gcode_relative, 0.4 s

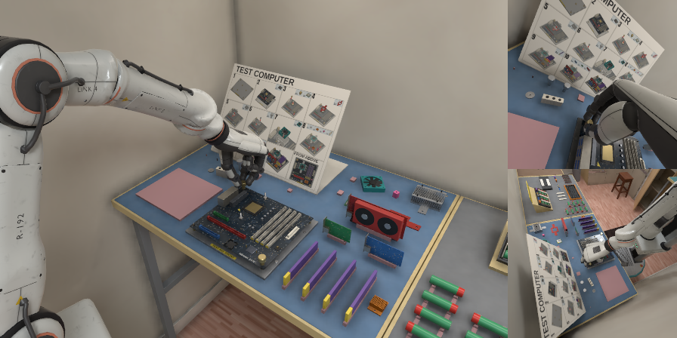R 647 259 56, 0 0 -100, 100 1 0, 6, tips 21 52 176, 34 77 178, 10 81 178, -14 61 80, -31 59 73. Base. Camera 165 -453 667, 49 67 -56, 79 -61 -4

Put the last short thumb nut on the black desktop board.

G91 G1 X1.3 Y-0.1 Z0.1 A0.0 B0.2 C-33.3 S0.0
